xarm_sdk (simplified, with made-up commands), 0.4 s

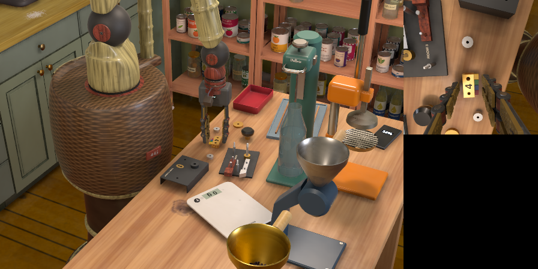R 314 159 31, 1 0 -100, -86 -51 -1, 43. Camera 1482 -1096 1116, -59 61 -53, 72 70 -1
arm.set_servo_cartesian([314.1, 159.3, 31.3, -179.6, 0.0, -59.6])
arm.set_gripper_position(279)

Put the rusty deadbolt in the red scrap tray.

arm.set_servo_cartesian([336.4, 143.5, 78.7, -179.5, 0.0, -59.6])
arm.set_gripper_position(208)
